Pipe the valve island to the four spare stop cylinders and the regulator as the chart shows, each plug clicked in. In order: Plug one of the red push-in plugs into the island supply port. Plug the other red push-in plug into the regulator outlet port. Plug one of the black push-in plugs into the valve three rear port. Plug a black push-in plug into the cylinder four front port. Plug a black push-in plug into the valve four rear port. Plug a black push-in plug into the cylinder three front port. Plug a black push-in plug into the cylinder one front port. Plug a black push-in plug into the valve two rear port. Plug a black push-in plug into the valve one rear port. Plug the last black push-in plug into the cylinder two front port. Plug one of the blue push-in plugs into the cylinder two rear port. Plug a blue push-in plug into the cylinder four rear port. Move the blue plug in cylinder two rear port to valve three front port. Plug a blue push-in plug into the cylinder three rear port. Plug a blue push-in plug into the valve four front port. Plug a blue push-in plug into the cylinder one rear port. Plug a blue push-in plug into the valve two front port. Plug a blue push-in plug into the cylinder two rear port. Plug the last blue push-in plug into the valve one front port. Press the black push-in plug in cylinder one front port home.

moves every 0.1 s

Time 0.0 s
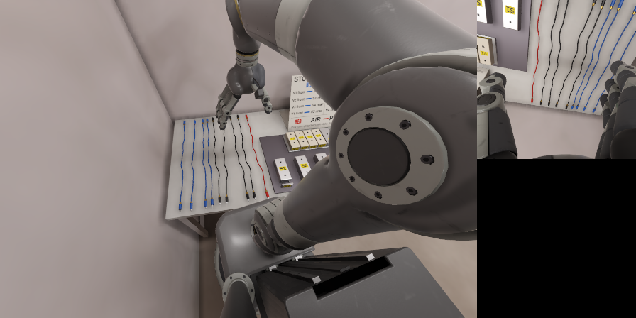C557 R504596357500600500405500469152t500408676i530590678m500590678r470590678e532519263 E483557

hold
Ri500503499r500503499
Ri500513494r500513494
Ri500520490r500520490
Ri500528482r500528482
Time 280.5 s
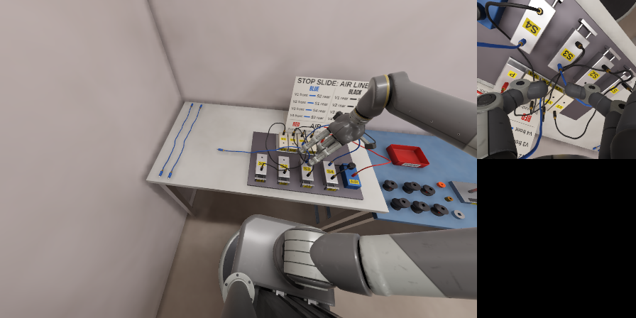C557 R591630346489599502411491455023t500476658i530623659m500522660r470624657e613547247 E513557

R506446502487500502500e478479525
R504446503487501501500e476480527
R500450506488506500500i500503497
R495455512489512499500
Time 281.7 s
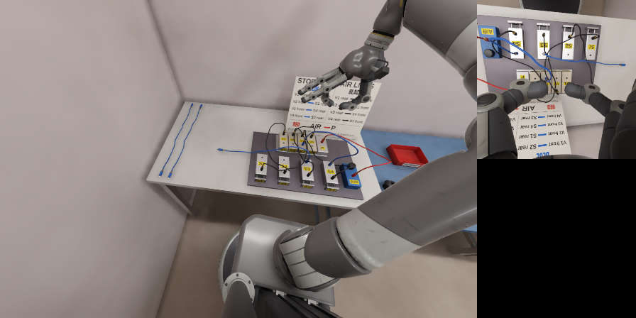C557 R582590361480596478403484519023t500476658i530622659m500522660r470624657e593536277 E513557

R476497510495518500500e497502512
R472500508495517500500e496500509
R467504505496517500500e496499505
R464508503496518501500
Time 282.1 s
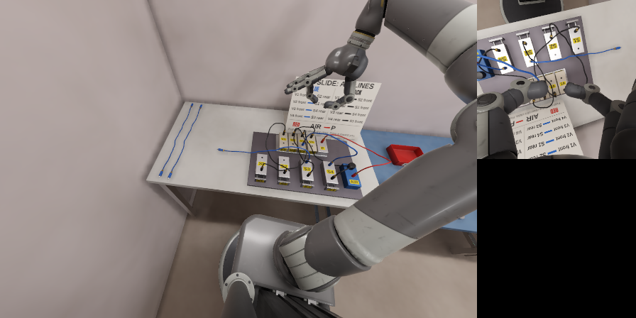C557 R569591364475594477412487545023t500476658i530622659m500522660r470624657e591537281 E513557

R459511501495518502500
R455514499495517502500
R452518497496517502500
R451520496496518503500
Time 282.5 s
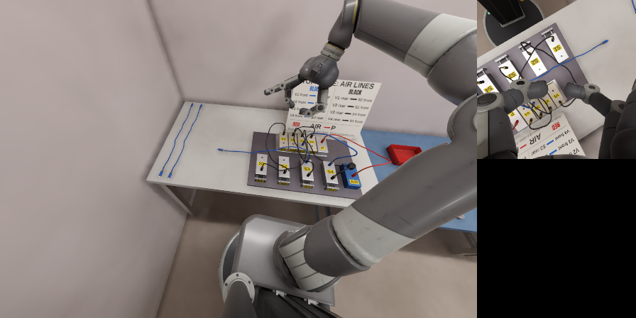C557 R549598363467592478427490568023t500476658i530622659m500522660r470624657e588535282 E513557

R452523497496518504500
R454526500497518504500e496497497
R457528501498518504500
R459529501499518504500
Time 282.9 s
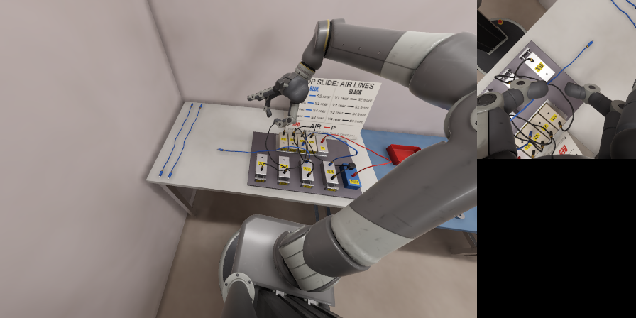C557 R528610363457589482449492586023t500476658i530622659m500522660r470624657e585534281 E513557

R461530503499519504500
R463532505499519504500
R466534506500519504500
R468536507501519504500
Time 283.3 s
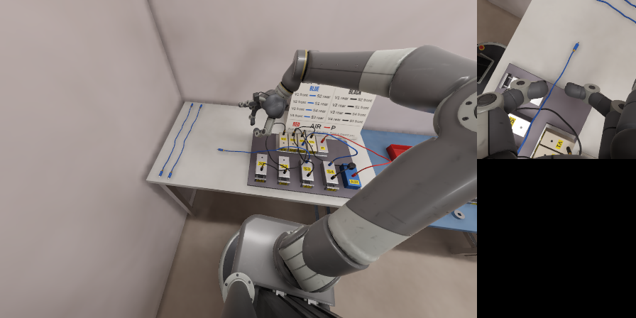C557 R512624365450586493475494597023t500476658i530622659m500522660r470624657e581533283 E513557

R469536508501519503500
R471538509501519503500
R471540510502519503500
R471541510502519503500
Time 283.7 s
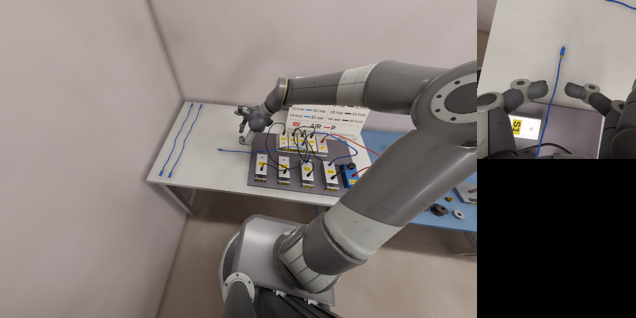C557 R499641370446584507504494600023t500476658i530622659m500522660r470624657e578534289 E513557

R471543510502518503500
R472543509502516502500
R477539507502513502500
R482533505502509501500
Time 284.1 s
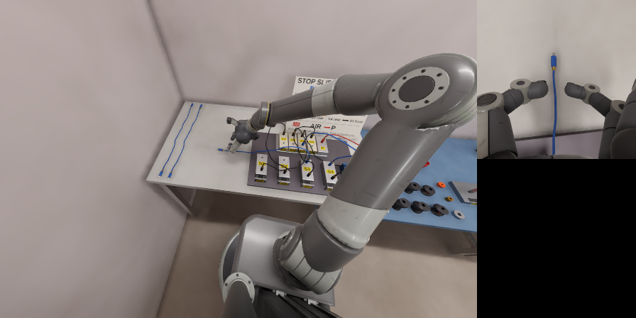C557 R488659374446582519525494597023t500476658i530622659m500522660r470624657e573538300 E513557

R488525504502505500500
R492517503502503500500
R496509501
hold
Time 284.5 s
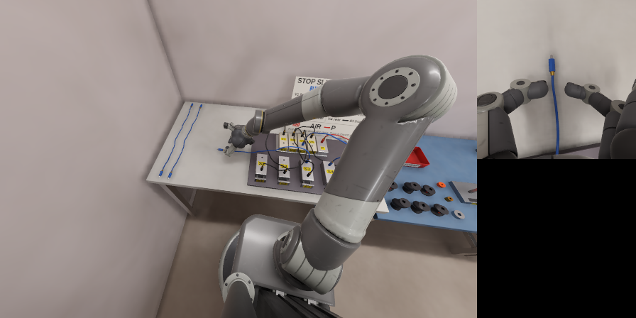C557 R484665375447582522529493595023t500476658i530622659m500522660r470624657e570541306 E513557

hold
R499500500
R495504502500498500500
R489509503500496500500
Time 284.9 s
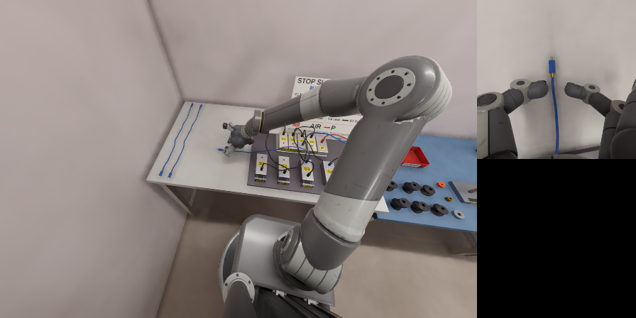C557 R483667375446582521527493596023t500476658i530622659m500522660r470624657e570542307 E513557

R485516504500494500500
R483519504501494500500
R487520503501495500500
R493517502
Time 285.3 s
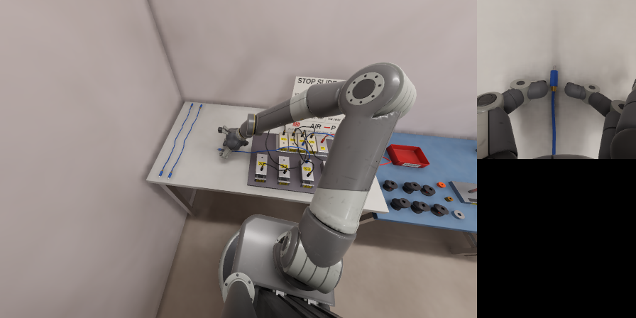C557 R477675377445582517519492598023t500476658i530622659m500522660r470624657e567549316 E513557

R498512500500499500500
R499507500
hold
Rr500499501
R500501500
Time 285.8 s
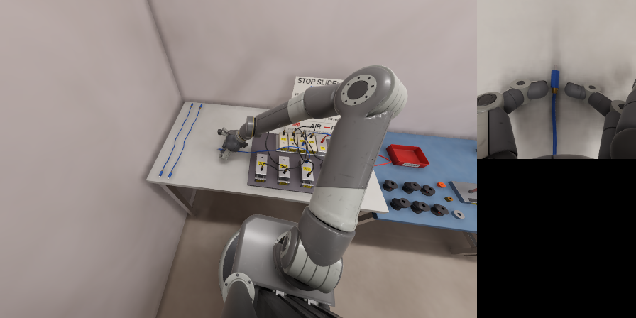C557 R476677377445582517518492598023t500476658i530622659m500522660r470625657e567552318 E513557

Rt500504500i500502498m500496500r500500501
Rt500505500m500495500
Rm500495500
Rt500504500i500503497m500495500
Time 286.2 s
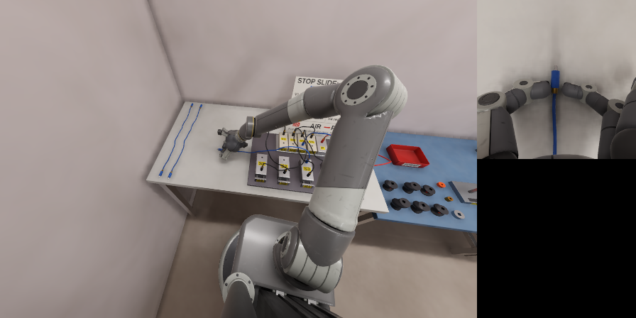C557 R476678377445582517519492598014t500480658i530621660m500517660r470625657e567551318 E513557

Rt500503500m500495500
Rt500503500m500495500
Rt500503500m500495500
Rt500504500m500495500
Rt500499500m500499500
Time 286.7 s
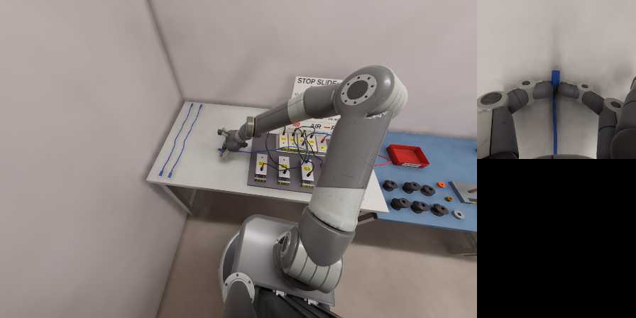C557 R476678377445582517519492598006t500483658i530621661m500512661r470625657e567551318 E513557

Rt500502498i500502498m500495497r500497502
Rt500503498i500501499m500494497r500496503
R500497500r500495504
R500492500i500501499
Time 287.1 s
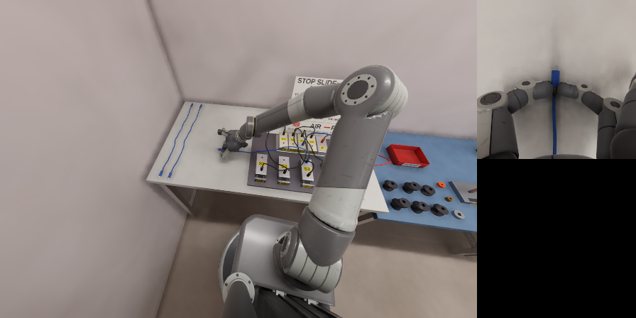C557 R476677377445582517519492598005t500483658i530619662m500512660r470623658e567551318 E513557

R500487500r500496504
R500484500t500504498m500494497r500496503
R500484500t500505498i500501499m500493497r500494505
R499487500i500499500m500492496
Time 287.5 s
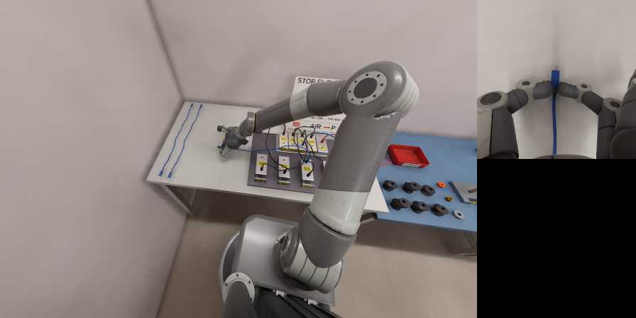C557 R476671377445582517519492598005t500483658i530617663m500512660r470617663e567547314 E513557

R500492500t500506497i500499501m500491495r500493505
Ri500499501m500490495
R500500500
Rt500508496i500499501m500489494r500494503
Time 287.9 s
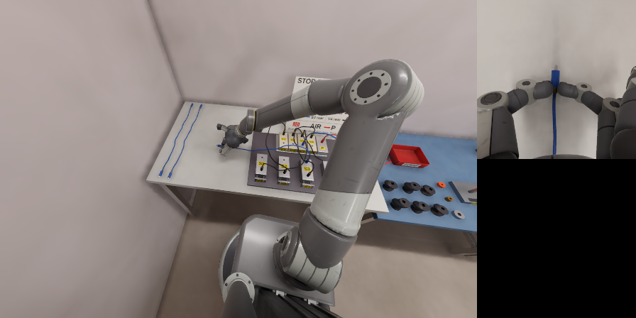C557 R476669377445582517519492598005t500483658i530614666m500511661r470611668e567546313 E513557

R500499500i500498502m500488493r500494504
R502493503500501500500t500509495i500497502m500487492r500493504
R504485507501504500500i500497502m500486492r500492504
R509475514502508499500
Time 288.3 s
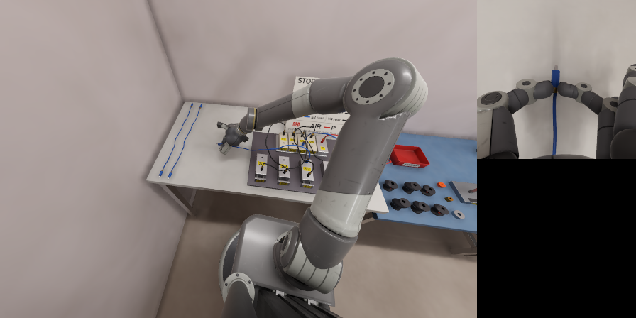C557 R477666378445582519521491597005t500483658i530609669m500511661r470603672e566544311 E513557

R514468520503511497500t500510494i500499500m500485491r500494503
R517464527504514496500m500484490r500496502
R519464531504516496500t500511494
R520464532504517496500i500505497m500483489r500500501
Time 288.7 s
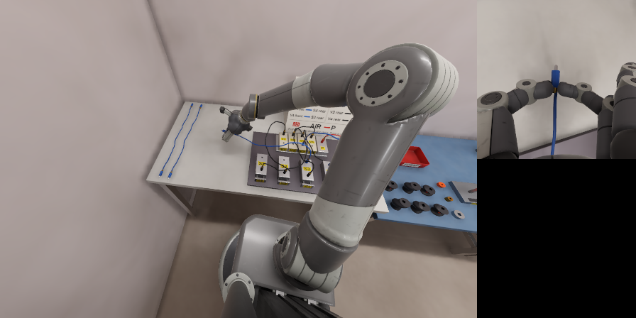C557 R484651390455583534540485590005t500483658i530603673m500511661r470597675e558534300 E513557

R522464532505517495500t500512493i500507495m500482489r500502499
R523465528505518495500i500508495m500481488r500504498
R525468522504518496500i500506496r500504498
R527471516503518497500t500513492i500506496m500480487r500504498
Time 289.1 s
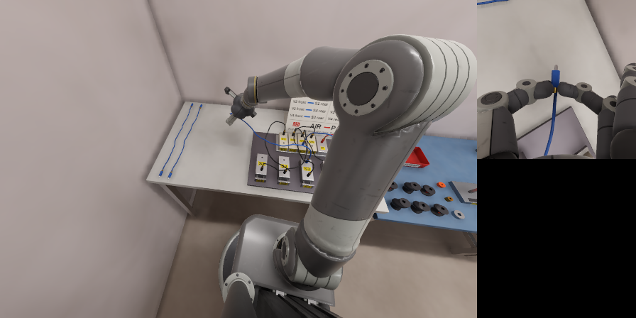C557 R495636402470582549561477576005t500483658i530608670m500512661r470600674e546528290 E513557

R529474511503519497500m500479487
R530476507503519498500t500514491m500479486
R531478503503519498500
R533480499502519498500t500515491m500477485
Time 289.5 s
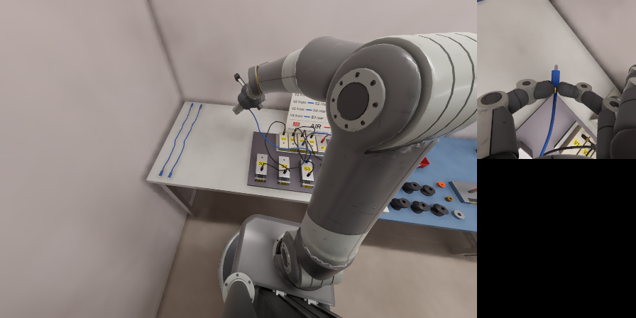C557 R508625406488581558579473555005t500483658i530612668m500512661r470602673e539524281 E513557

R533481497502519499500m500477484r500499500
R534482494502519499500
R534484492502519499500t500516490i500499501m500475483r500498501
R534485490502519499500
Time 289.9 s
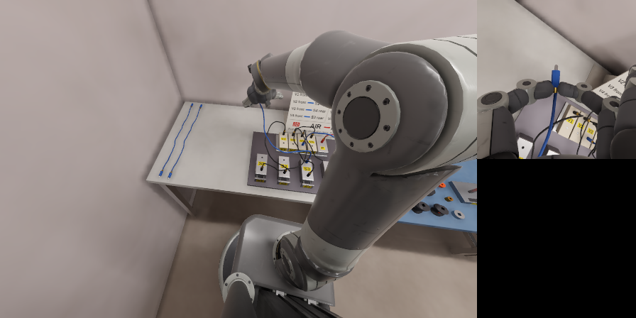C557 R523617404505579561591472529005t500483659i530612668m500512661r470601673e537522273 E513557

R535486488502519499500t500517489i500498501m500474482r500498501
R536486487502519499500m500474481r500497501
R536487486502519500500t500518488i500498501m500473480r500497501
R535488485502519500500i500495503r500498501
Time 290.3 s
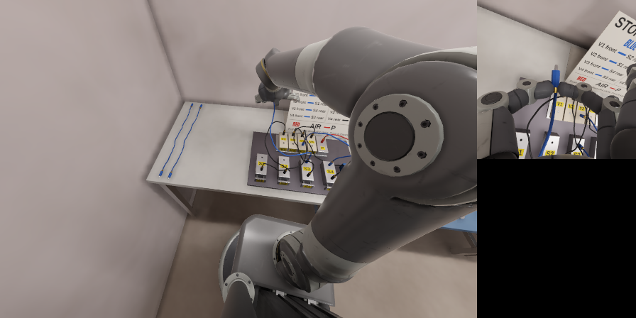C557 R539610399522577560596472501005t500484659i530609669m500512661r470598674e539520266 E513557

R535488484502519499500i500494504m500472479r500498501
R536489483502519499500
R536490483502519499500t500519487i500496502r500498501
R536491484501519499500
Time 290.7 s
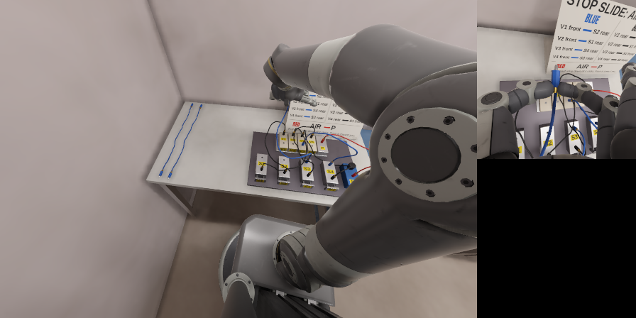C557 R555605391538574555592473473005t500484659i530603673m500512661r470596675e541519261 E513557

R535491485501520500500
R534493485500520500500i500497501r500499501
R533495485499519500500
R532496487499519500500i500496502
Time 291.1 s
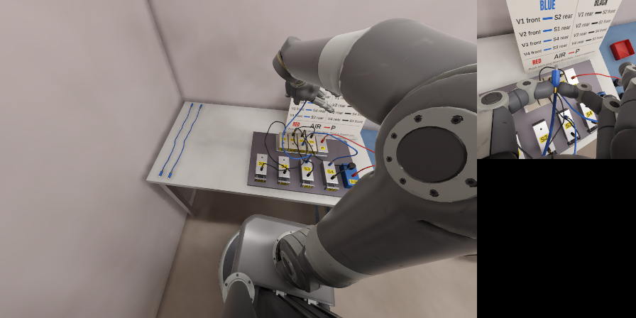C557 R570601385552574543581474447005t500484659i530600674m500512661r470595676e542519261 E513557

R532498487499519501500i500496502
R531500489499519502500
R529503490498519502500
R525506492497518504500t500517489i500498501m500474482r500499500
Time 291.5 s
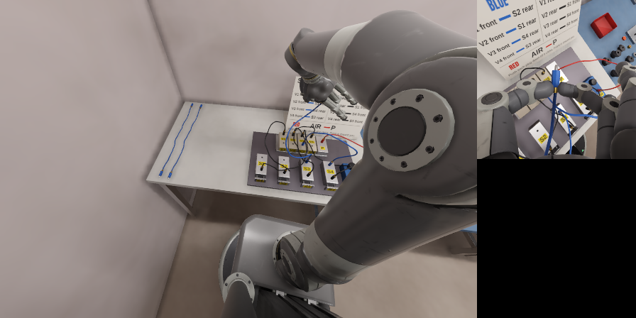C557 R584601379559577525563476426005t500484659i530596676m500512661r470595676e541520267 E513557

R522511493497517506500i500498501
R518516495497516508500t500514491i500497501m500479486r500498501
R514521498497515510500t500515490i500498500m500476484r500499500
R510524500497514512500t500517489i500499500m500474482
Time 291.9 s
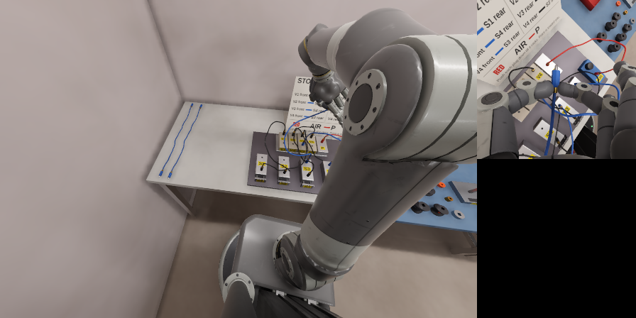C557 R592608377553584507546478414005t500484659i530593677m500512661r470593677e541523278 E513557

R508525501497512514500t500519487m500472479r500501500
R507525501497511515500i500501500
R507524501497509516500
R506523500497508517500e517510521
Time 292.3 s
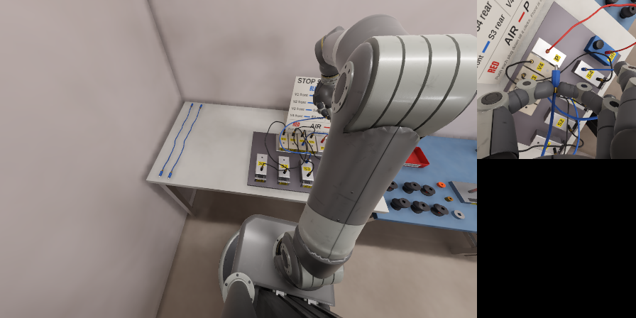C557 R594619377534594495535483408005t500484659i530594677m500512661r470595677e544527289 E513557

R505521500497507517500
R505520500496505517500
R503519501496503518500
R503518501495502519500
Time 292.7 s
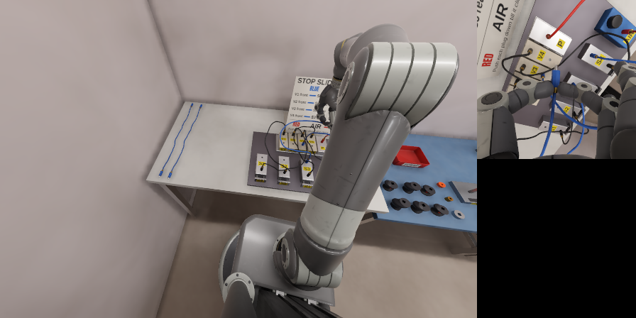C557 R595628377508599487531485406005t500484659i530594677m500512661r470594677e552533299 E513557

R503517500495501519500
R502519500495500518500
R502521500495499518500
R501525499495500519500
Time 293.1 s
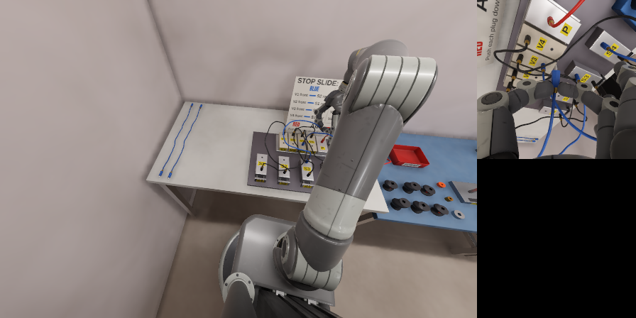C557 R596636377481596478535486407005t500484659i530594677m500512661r470594677e563542309 E513557

R500528499494500518500
R499528499495500516500
R498527499496500514500t500517488m500473481
R499523498497500510500t500516489i500499500m500476483r500499500
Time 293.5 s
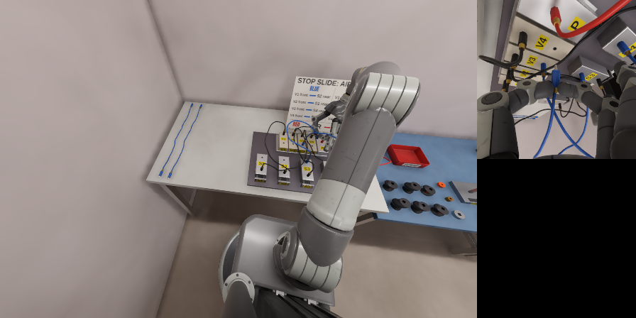C557 R595648376458586471538487408005t500484659i530594677m500512661r470594677e574554318 E513557

R499518498498500507500t500512492i500496501m500481488r500497501
R498510499t500509494m500485491
Ri500499500r500499500
Ri500502499r500501499
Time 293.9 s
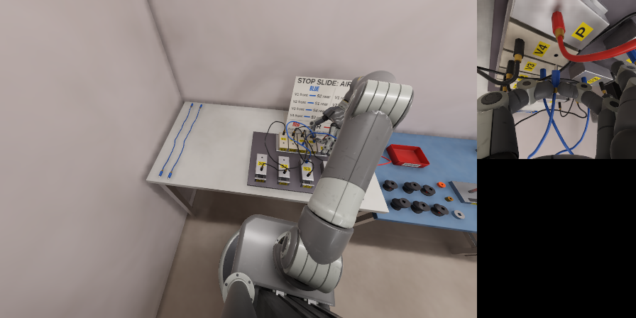C557 R594653376453583469539488409005t500484659i530590678m500512661r470592678e577559320 E513557

hold
hold
hold
R500503499500501501500i500502500r500501500
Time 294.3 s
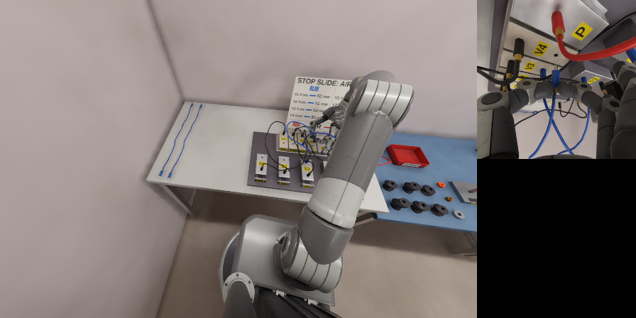C557 R594653376453583469539488408005t500483659i530592677m500512661r470593677e577559320 E513557

R501506499
R501508499500500501500
R500509499500500501500
R499509499
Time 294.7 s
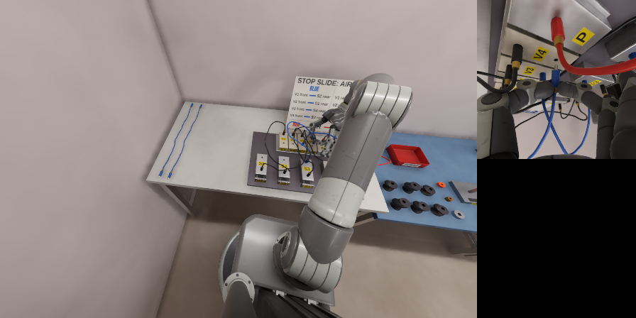C557 R594656376452582470538489408005t500483659i530595677m500512661r470594677e578560321 E513557

R499508499
R498505498t500512493m500482489
R497504497t500513492m500479487
R497504498t500515491m500477485
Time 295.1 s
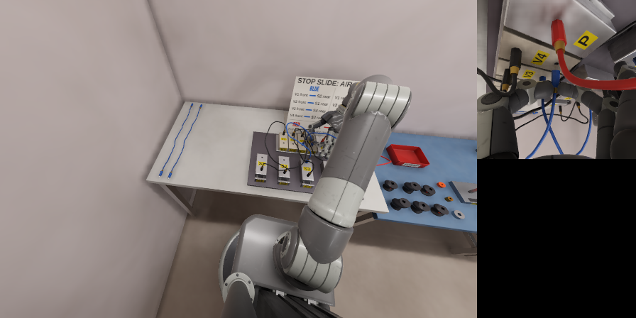C557 R593659375452582470538489408005t500483659i530594677m500511661r470594677e577560321 E513557

R498504498t500517489m500474482
R499504499t500519488m500472480
R501503500t500520487m500471479
R502502500502500497500
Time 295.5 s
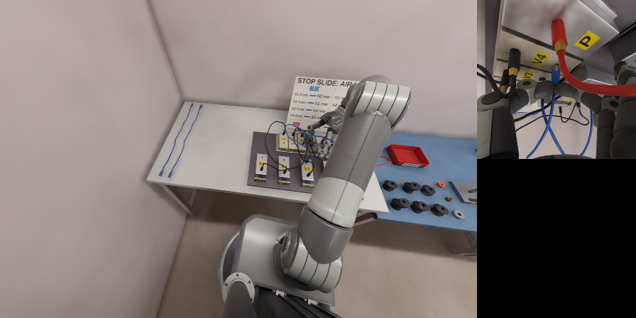C557 R593660375452582470538489408004t500483659i530594677m500511661r470594677e577560322 E513557

R503501500504500493500
R504500500506499490500
R505500500506499490500
R506500500506499490500
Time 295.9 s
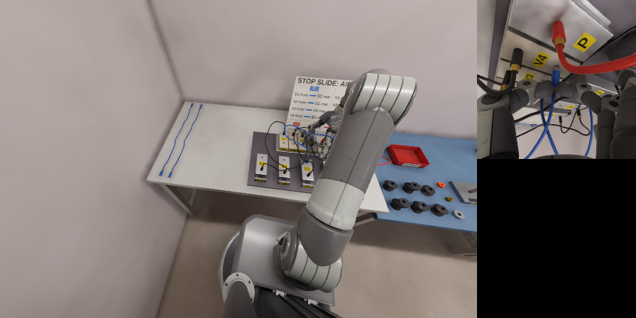C557 R594659375462590477538492408004t500483659i530594677m500511661r470594677e572553318 E513557

R506500500507499490500
R505501500507500490500
R505501499506500490500
R504501499506499490500
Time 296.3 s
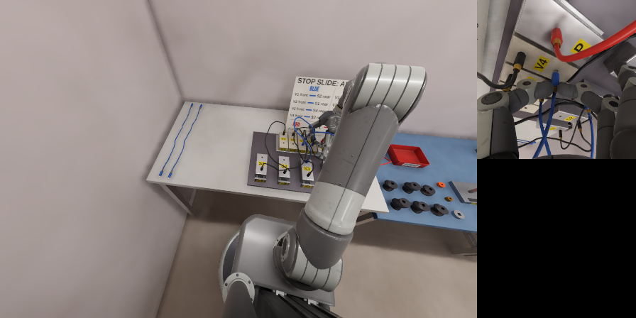C557 R596659376476596486538496407004t500483659i530594677m500511661r470594677e566545313 E513557

R504502499506499491500
R502504499504500494500
R501505500e500497497
R501507500
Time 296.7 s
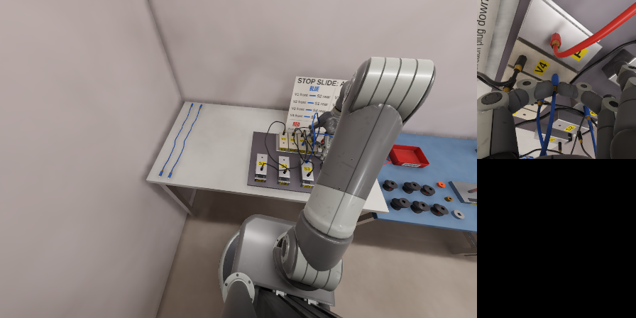C557 R597659376484598492538499408004t500483659i530594677m500511661r470594677e563542309 E513557

R502508500
R502509500
R501509500
R500507499
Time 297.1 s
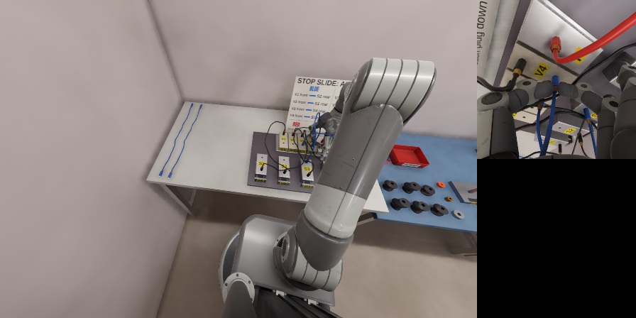C557 R598661376484598492538499407005t500484659i530594677m500511661r470594677e563542310 E513557

R499506499
hold
hold
R500500501500500500500
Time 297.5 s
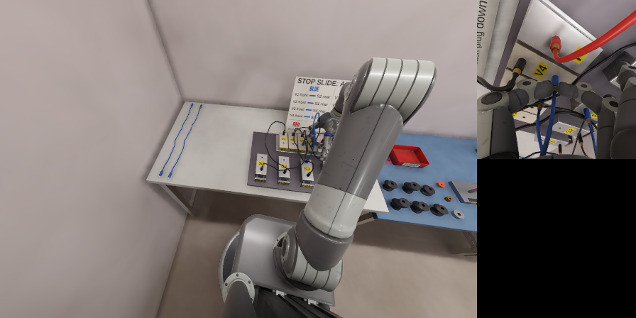C557 R597661376484598492538499407004t500484659i530594677m500511661r470594677e563542310 E513557

hold
hold
hold
R500500500
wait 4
Rt500518488i500504498m500474481r500504498
Rt500509493i500515491m500486490r500516491
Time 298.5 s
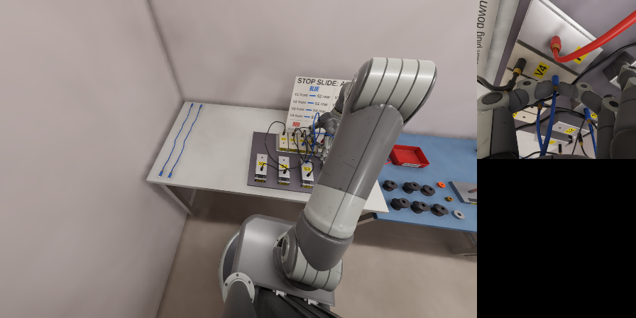C557 R597661376484598492538499407004t500484659i530596676m500511661r470596676e563542309 E513557

Rt500500498i500523486m500501498r500522487
Rt500498499i500518489m500505499r500525484
Rt500497499i500515489m500506499r500518487
Ri500511491
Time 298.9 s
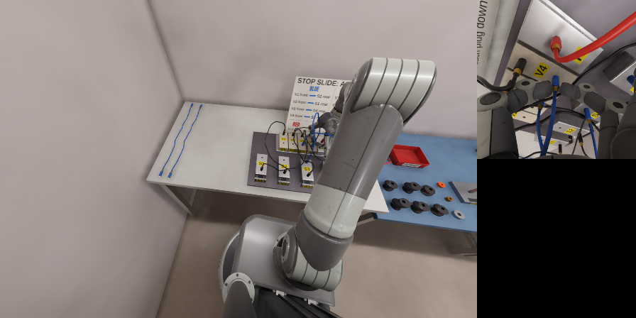C557 R597661376484598492538499407011t500482658i530618662m500516660r470623659e563542309 E513557

Rm500502500
Ri500505496r500503498
R501497500t500495500m500505500
R503493501r500502498
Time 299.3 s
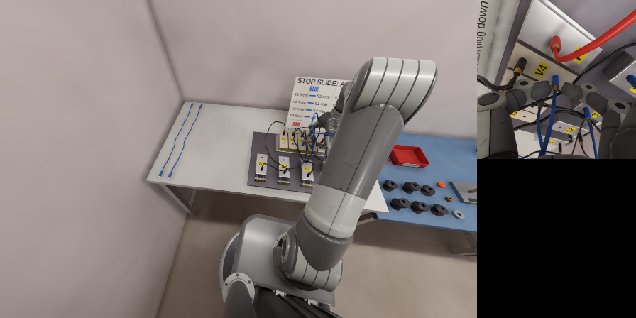C557 R598660376484598492538499407016t500479658i530625656m500519660r470624657e563542309 E513557

R505482505
R506468510502500501500
R505458516505500502500
R503455520508500504500
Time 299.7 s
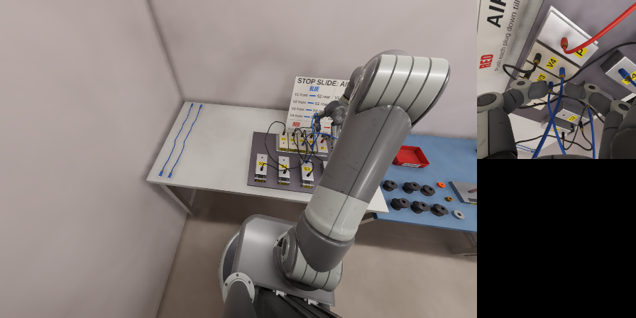C557 R600645382482598497538504408022t500476658i530625657m500522660r470625657e563540306 E513557

R500456520512500505500
R500457516515500506500
R500458511517500507500
R501461508518500507500
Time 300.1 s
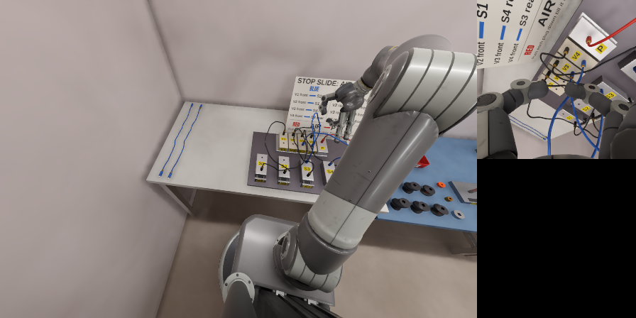C557 R600626389473594520536529411022t500476658i530625657m500522660r470625657e565534298 E513557

R501462505518500507500
R501460504517500508500
R502458500517499507500
R502457496516496506500
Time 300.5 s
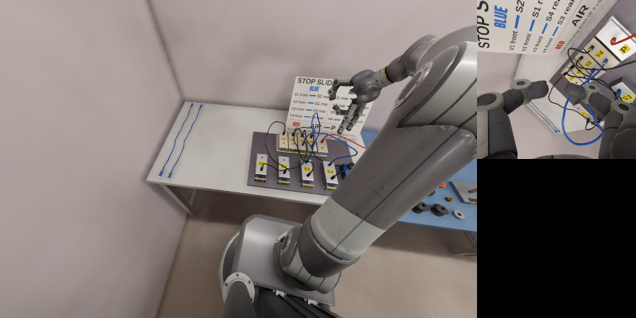C557 R600608390464583542534554423022t500476658i530625657m500522660r470625657e565529286 E513557

R501458486513492504500
R502461477510487501500
R502465470507483499500
R503469468504482497500
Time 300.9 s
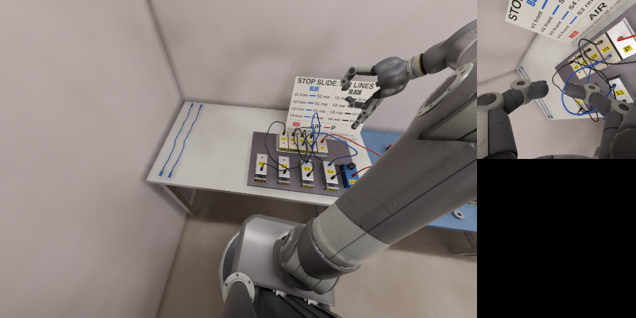C557 R601591379455577545548564439022t500476658i530625657m500522660r470625657e565525277 E513557

R503472468503482496500
R503475467502482496500
R503476466502481496500
R502478466502481496500
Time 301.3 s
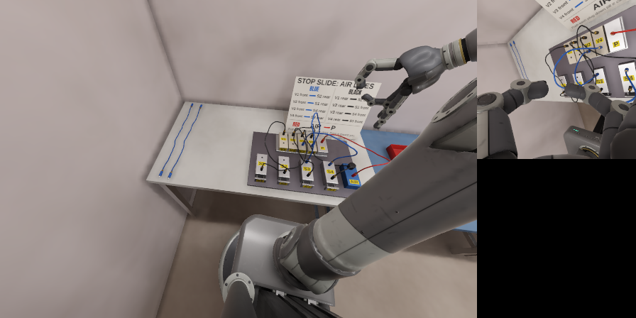C557 R602580365450578536566562458022t500476658i530625657m500522660r470625657e565524272 E513557

R502479467502482496500
R501479467502482496500
R500481468502482496500
R498484470502482496500
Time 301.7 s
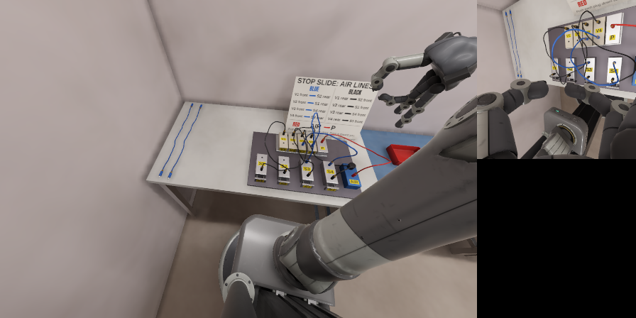C557 R602571350447580527579558480022t500476658i530625657m500522660r470625657e564523268 E513557

R495487471503481496500
R492489473503481496500
R489492475503482497500
R487494477504482498500
